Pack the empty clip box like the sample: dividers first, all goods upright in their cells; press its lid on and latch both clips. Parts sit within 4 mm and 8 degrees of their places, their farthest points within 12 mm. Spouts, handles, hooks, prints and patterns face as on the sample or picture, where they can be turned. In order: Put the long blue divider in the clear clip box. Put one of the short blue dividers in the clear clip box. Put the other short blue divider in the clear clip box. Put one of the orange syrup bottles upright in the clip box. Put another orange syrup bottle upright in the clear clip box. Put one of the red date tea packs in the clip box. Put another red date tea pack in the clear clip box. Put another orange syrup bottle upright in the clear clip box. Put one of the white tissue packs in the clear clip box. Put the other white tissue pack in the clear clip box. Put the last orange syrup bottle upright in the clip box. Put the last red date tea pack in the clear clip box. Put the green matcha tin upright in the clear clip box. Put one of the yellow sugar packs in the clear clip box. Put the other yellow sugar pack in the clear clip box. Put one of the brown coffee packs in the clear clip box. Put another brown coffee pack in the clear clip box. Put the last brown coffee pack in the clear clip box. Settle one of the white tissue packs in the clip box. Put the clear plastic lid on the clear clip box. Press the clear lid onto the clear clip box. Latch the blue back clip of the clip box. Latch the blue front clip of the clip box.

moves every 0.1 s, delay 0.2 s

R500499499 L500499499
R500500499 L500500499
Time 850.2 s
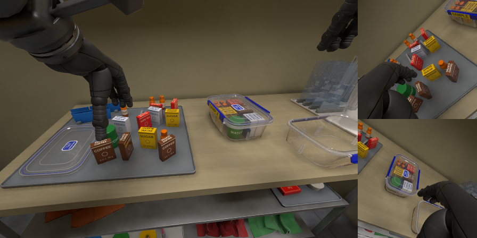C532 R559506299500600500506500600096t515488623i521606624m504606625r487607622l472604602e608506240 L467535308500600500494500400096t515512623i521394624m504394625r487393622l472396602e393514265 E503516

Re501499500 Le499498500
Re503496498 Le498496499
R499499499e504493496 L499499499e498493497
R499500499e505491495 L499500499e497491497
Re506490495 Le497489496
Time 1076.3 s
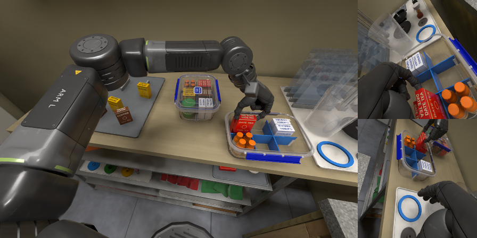C548 R646578286500600500418500557096t515488623i521606624m504606625r487607622l472604602e631549211 L554591330497600500400497499038t515496624i521429625m506457574r490460566l478461560e453538325 E519543

L499517500e503509501
L498511500
L499504499
hold
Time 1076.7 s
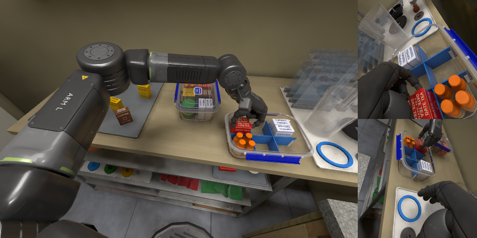C548 R646578286500600500418500557096t515488623i521606624m504606625r487607622l472604602e631549211 L554600330497600500400497499038t515496624i521429625m506457574r490460566l478461560e454542326 E519543

hold
hold
hold
hold
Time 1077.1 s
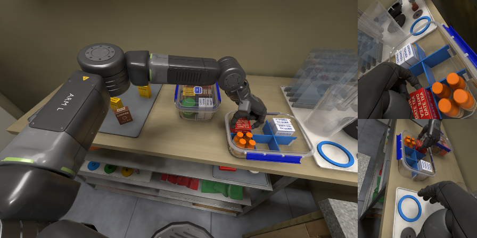C548 R646577285500600500418500557096t515488623i521606624m504606625r487607622l472604602e631549211 L554600330497600500400497499038t515496624i521429625m506457574r490460566l478461560e454542326 E519543

L498499500
hold
L497498500
L498498500
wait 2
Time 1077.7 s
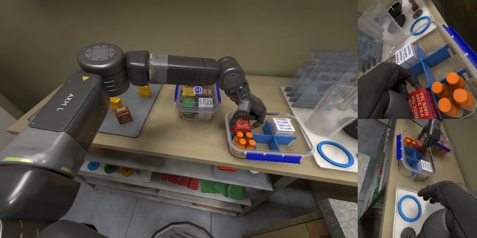C548 R646577285500600500418500557096t515488623i521606624m504606625r487607622l472604602e631549211 L554600330497600500400497499038t515496624i521429625m506457574r490460566l478461560e453542326 E519543

L499500499t500497500i500499500
Lt500499500
Lt500501500
Lt500502500
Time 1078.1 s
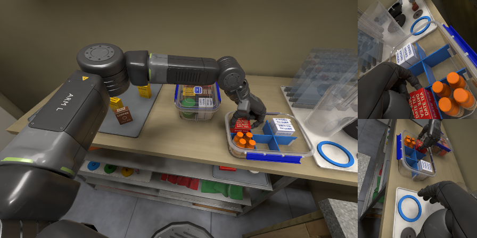C548 R646577286500600500418500557096t515488623i521606624m504606625r487607622l472604602e631549211 L554600330497600500400497499038t515496624i521428625m506457574r490460566l478461560e453542326 E519543

Lt500503500i500499500
L499497500t500503500i500498500
L499491500t500503500i500497500
L498483500t501500500i498491500
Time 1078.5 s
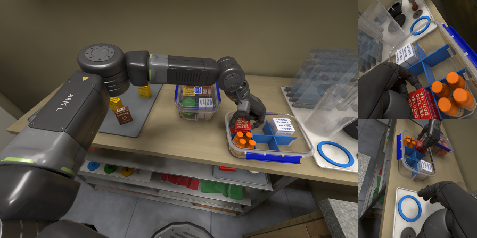C548 R646577286500600500418500557096t515488623i521606624m504606625r487607622l472604602e631549211 L554601330497600500400497499041t514498624i521427625m506457574r490460566l478461560e453542326 E519543

L493471501500498500500t500497500i496490500
L485463503500494500500t501495500i496491500
L466469510500485500500t500495500i497496500e469475497
L447484515500476500500t500496500i498498500e453475495
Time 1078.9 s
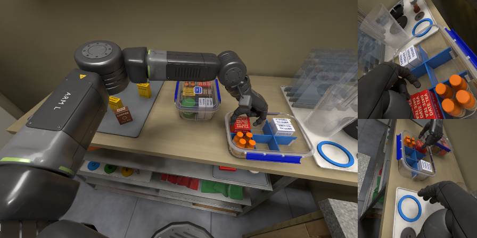C548 R646577285500600500418500557096t515488623i521606624m504606625r487607622l472604602e631549211 L553593331497600500400497498046t515498624i518417626m506457574r490460566l478461560e451538325 E519543

L433495520500470500500t500497500e442480492
L429497521500468500500e438484488
L430497521500468500500e444491486
L431498521500468500500e447493483
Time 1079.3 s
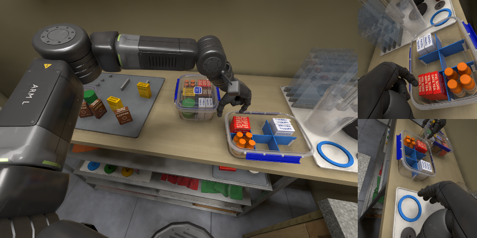C548 R646578286500600500418500557096t515488623i521606624m504606625r487607622l472604602e631549211 L534588337498600500406498467043t515493624i516414626m506457574r490460566l478461560e430530323 E519543

L431498521500468500500
L431498521500468500500
L430498521500468500500
L429498522500468501500e459504477
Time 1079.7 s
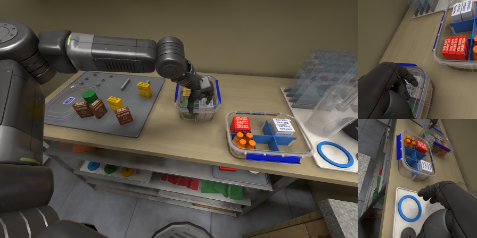C548 R646578286499600500418500557096t515488623i521606624m504606625r487607622l472604602e632549211 L508587346499600499427499432042t515493624i515414626m506457574r490460566l478461560e410529316 E519543

L429498522500468501500e461505476
L431499521500468501500e468507478
L430499522501467500500e470510478
L431499521501468500500e474510479
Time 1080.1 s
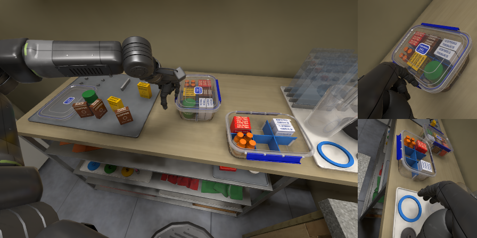C548 R646578286500600500418500557096t515488623i521606624m504606625r487607622l472604602e632549211 L482587354499600499461499408042t515493624i515414626m506457574r490460566l478461560e395532307 E519543

L429500522500468501500e476511480
L430500521500468501500e480509482
L430500522500468501500
L430500522500468501500
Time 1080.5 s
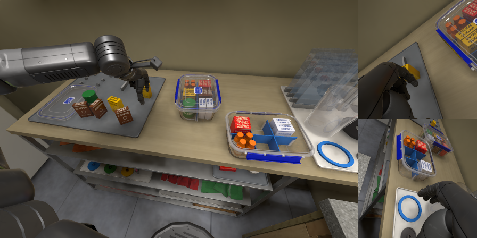C548 R646577286500600500418500557096t515488623i521606624m504606625r487607622l472604602e632549212 L456587362500600499502499400042t515493624i515414626m506457574r490460566l478461560e386536299 E519543

L431500522500468500500
L431501521501468500500
L430501522501467501500e496502495
L431501521500468501500
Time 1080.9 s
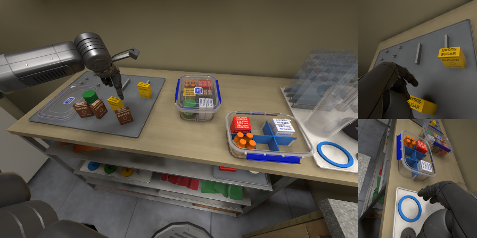C548 R646578286500600500418500557096t515488623i521606624m504606625r487607622l472604602e632549212 L431587371501600499543499410042t515493624i515414626m506457574r490460566l478461560e381540295 E519543

L433500521500469501500
L435502520500470501500
L446510517501475501500
L459517513501481501500
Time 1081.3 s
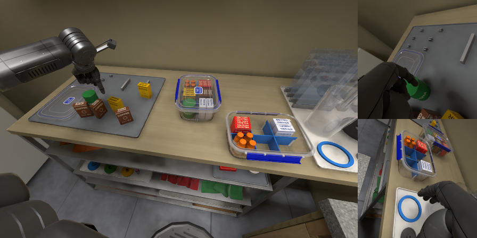C548 R646578286500600500418500557096t515488623i521606624m504606625r487607622l472604602e632549211 L405588379501600499576499435042t515493624i515414626m506457574r490460566l478461560e382540295 E519543

L477521507501490501500
L491518503500496501500
L499511500e502500502
Le501497500
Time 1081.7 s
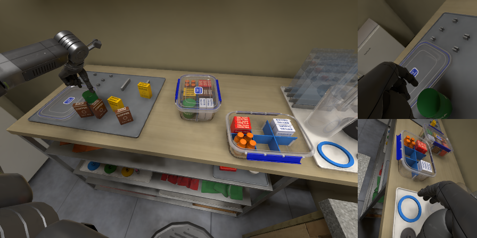C548 R646578286500600500418500557096t515488623i521606624m504606625r487607622l472604602e632549211 L391594383500600500588500453042t515493624i515414626m506457574r490460566l478461560e383542298 E519543

hold
hold
hold
hold
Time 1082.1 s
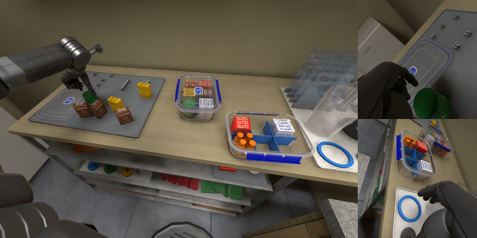C548 R646578286500600500418500557096t515488623i521606624m504606625r487607622l472604602e632549211 L391597384500600500588500453042t515493624i515414626m506457574r490460566l478461560e384541298 E519543

hold
L501500499
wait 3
L500503499
L500508499
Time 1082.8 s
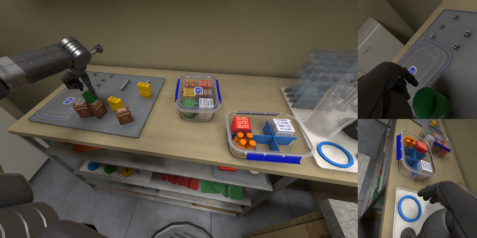C548 R646578286500600500418500557096t515488623i521606624m504606625r487607622l472604602e632549211 L391597384500600500588500453042t515493624i515414626m506457574r490460566l478461560e384541298 E519543

L500512499
L499511499
L499507499
hold
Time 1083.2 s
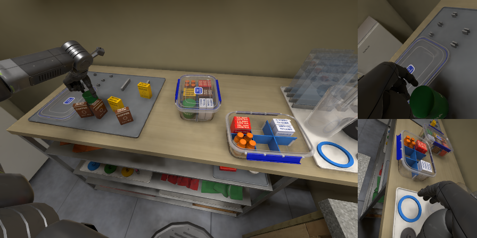C548 R646578286500600500418500557096t515488623i521606624m504606625r487607622l472604602e632549211 L391601384500600500588500453042t515493624i515414626m506457574r490460566l478461560e384542299 E519543

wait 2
Lt501493500i503507500
hold
Li503506500
Lt500495500i503504499
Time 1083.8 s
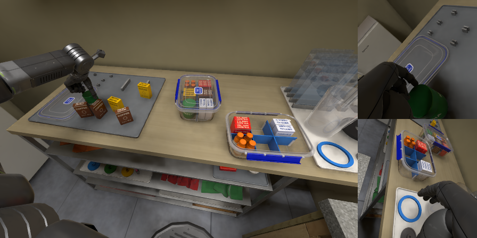C548 R646578286500600500418500557096t515488623i521606624m504606625r487607622l472604602e632549211 L391602384500600500588500453037t516490624i517418626m506457574r490460566l478461560e384542299 E519543

Lt498493500i503506499
Lt497490500i503507500
Lt497488499i502507499
hold
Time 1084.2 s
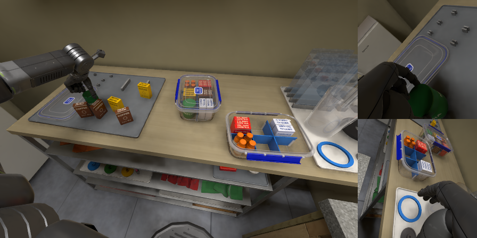C548 R646578286500600500418500557096t515488623i521606624m504606625r487607622l472604602e632549211 L391602384500600500588500453034t514487624i521420625m506457574r490460566l478461560e384542299 E519543

L500499499
Lt501491499i497507499
hold
hold
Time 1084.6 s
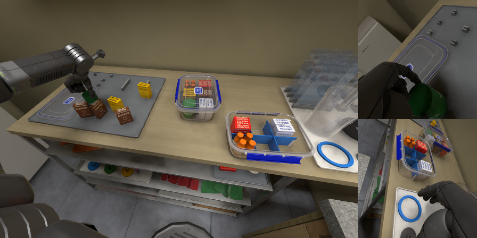C548 R646578286500600500418500557096t515488623i521606624m504606625r487607622l472604602e632549211 L391602384500600500588500453032t511485624i523419625m506457574r490460566l478461560e384542298 E519543

L500492499
L500484499
L500470499
L500459499
